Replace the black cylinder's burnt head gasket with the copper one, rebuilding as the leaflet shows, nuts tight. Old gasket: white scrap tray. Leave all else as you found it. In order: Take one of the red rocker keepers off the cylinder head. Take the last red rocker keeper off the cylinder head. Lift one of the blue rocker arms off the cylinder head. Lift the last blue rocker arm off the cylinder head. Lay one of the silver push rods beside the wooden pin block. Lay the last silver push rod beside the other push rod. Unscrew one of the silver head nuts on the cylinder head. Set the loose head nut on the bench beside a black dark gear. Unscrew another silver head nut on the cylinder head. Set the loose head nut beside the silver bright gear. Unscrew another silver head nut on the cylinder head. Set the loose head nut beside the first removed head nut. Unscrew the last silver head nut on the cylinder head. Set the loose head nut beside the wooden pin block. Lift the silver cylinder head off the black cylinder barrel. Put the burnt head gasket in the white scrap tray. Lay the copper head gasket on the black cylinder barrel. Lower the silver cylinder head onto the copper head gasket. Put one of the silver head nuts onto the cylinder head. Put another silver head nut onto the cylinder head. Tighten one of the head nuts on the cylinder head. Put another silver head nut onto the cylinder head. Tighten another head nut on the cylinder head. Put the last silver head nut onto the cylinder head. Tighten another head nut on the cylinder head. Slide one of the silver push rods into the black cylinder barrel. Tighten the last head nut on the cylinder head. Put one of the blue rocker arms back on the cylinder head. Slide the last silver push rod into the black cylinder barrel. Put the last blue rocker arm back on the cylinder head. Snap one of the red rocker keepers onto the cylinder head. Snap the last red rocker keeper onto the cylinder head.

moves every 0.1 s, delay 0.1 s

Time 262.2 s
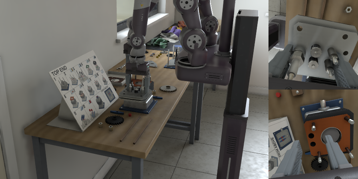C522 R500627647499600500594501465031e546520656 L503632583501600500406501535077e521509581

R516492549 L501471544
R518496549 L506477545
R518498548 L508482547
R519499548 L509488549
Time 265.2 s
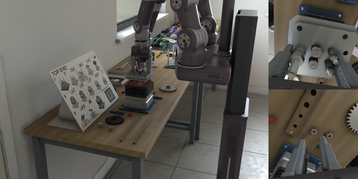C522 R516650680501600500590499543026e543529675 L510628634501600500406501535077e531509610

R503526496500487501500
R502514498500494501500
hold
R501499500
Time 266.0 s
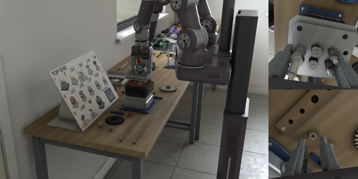C522 R517662678500600500577500563026e538538674 L510628634501600500406501535077e531509610

R502521499500505500500 L501512499
R501524500 L501513499
R501521500 L501510500
R501516500 L502507499
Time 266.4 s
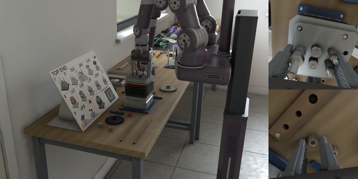C522 R517671678500600500580500560026e535545675 L509634634501600500406501535077e529512613

R501511499 L502504499
R501505499
L501498500
hold
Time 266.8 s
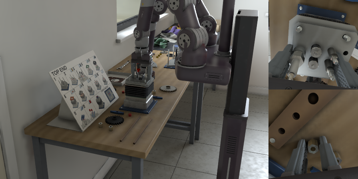C522 R517675678500600500580500560026e533550675 L510636634501600501406500535077e527514615

R501499500
hold
R501499500500500500474
hold
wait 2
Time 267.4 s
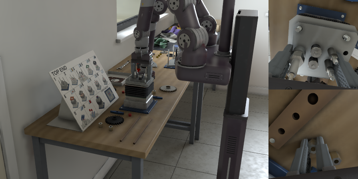C522 R517675678500600500580500560016e533550675 L509636634500600501406500535077e527514615

hold
hold
L501500499500500500513
hold
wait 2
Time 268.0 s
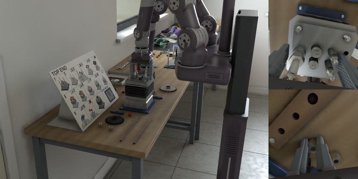C522 R517675678500600500580500560016e533550675 L509637634500600501406500535090e527515615

R501492499
R501479499
R501466497500497500500 L501492500
R502457494500491500500 L501480500
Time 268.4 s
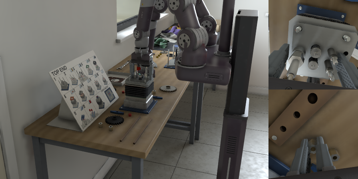C522 R517671678499600500580500560016e535546675 L509637634501600501406500535090e527515615

R504452490500484500500 L502469499
R507451484500478499500 L502462499
R508450481500474499500 L499461495
R509450480499471499500 L495464488
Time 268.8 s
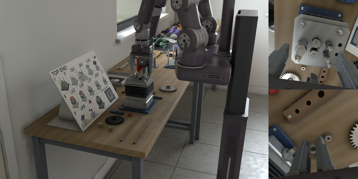C522 R519651674499600500565500576016e544529671 L510625634500600501406500535090e533507608

R508454474499472499500 L490472478
R506462465500476499500 L484483467
R503474456500478499500 L480493458499500500460
R501485449499480499500 L479499455499500500460
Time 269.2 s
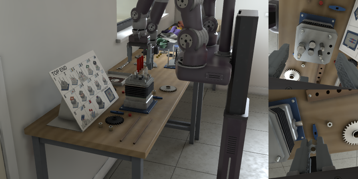C522 R521632662499600501530500595016e557515664 L505613625501600501406500535090e538501597

R500494453499479499500 L478503455499500500460
R499498466499477500500 L478505455499500501477
R500500481499481500500 L477506456
R501500493499490500500 L477507458
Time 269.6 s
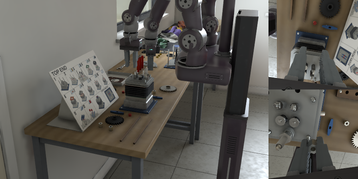C522 R521628644500600501498499600016e559514655 L495613606501600501406500535028e534501590

L479507462
L483506469
L489504479
hold
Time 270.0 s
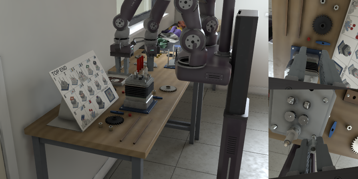C522 R520628642500600500490500599016e559514655 L485616590500600501406500535028e527503584

L500500498
hold
hold
R501507501
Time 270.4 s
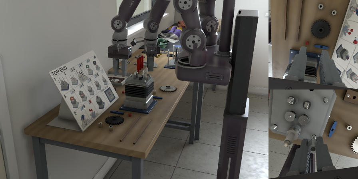C522 R520628642500600500490500599016e559514655 L484617587500600500406500535028e525504583

R502514502
R502514501500500500500
R501509501
R501504501
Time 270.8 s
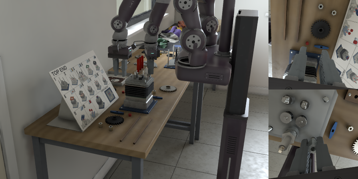C522 R521633642500600500490500599016e556517654 L484617587500600500406500535028e525504583

hold
hold
hold
hold
R501502501 L500501500500486500500
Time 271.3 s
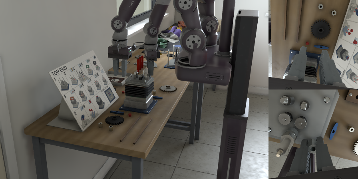C522 R521634642500600500490500599016e555517654 L484617587500600500406500535028e525504583

R501504501500502500500 L498504499500470500500
R501503501500512500500 L494509496500459500500
R501501501500524500500 L491514494500453500500
R501500501500539500500 L489516494499451500500
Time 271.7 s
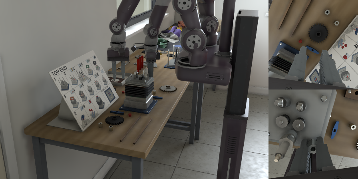C522 R521636642500600500502500600016e554518653 L482620586500600500401500488028e523506582

R501500501500550500500 L488517493499450500500
R501500501500555500500 L487519492499449501500
R501500502500557500500 L487520492500450501500
R501500502500557500500 L487522493500450500500
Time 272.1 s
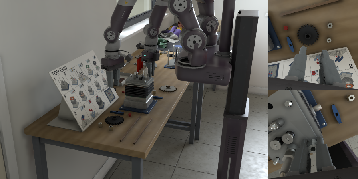C522 R521636642500600500570500571016e554518653 L476629582500600500437500422028e514512581

R501500502500556500500 L486523493499450500500
R501500502500556499500 L485526493499450500500
R501500502500557499500 L485529492499450501500
R502500502500557499500 L485532491499450501500
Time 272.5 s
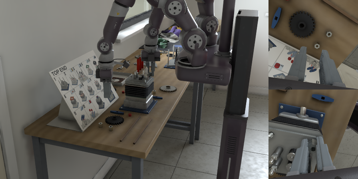C522 R521636642500600500600500493016e554518653 L469640579501600500508500400028e504521579

R502500502500556499500 L485534492500450501500
R502500502500556499500 L487534493500450501500
R502499502500557499500 L490531494499452501500
R502499502500557499500e502502501 L494524497499460501500e491515498
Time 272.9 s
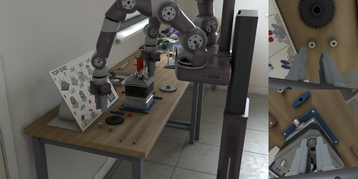C522 R520636642499600500559500420016e554518653 L462656575501600501575500433028e495535576

R502499502500557499500 L498515499500470501500
R502499502500557499500 L500506500500484500500
R502499501500556499500
R502499501500556500500 L501499501
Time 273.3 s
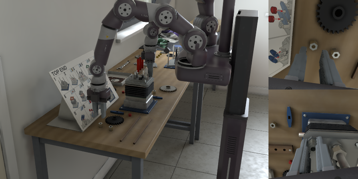C522 R520636642500600500477500403016e554518653 L460662574500600500594500465028e491542575

R502499501500557500500 L502499501500500501500
R502499501500557500500
R502499501500557500500
R502499501499557500500
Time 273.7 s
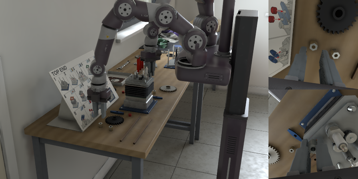C522 R520636642500600500411500454016e554518653 L461662574500600501594500465028e491541575

R502499501500556500500
R502499501500556500500
R502499501500557500500
R501499501500557500500
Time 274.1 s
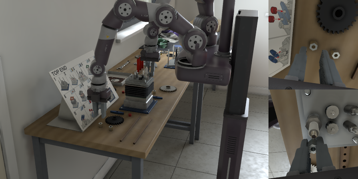C522 R521636642500600500407500537016e554518653 L461662574500600501594500465028e491541575

R501499501500552500500
R501499501500532500500
R501499501500512500500
hold
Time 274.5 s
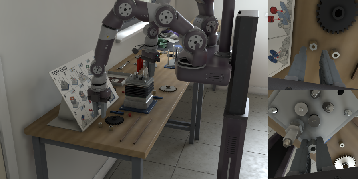C522 R521636642500600500445500584016e554518653 L461662574500600501594501465028e491541575

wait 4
L501498501
hold
hold
hold
R501499501500495500510 L502510501500498500500
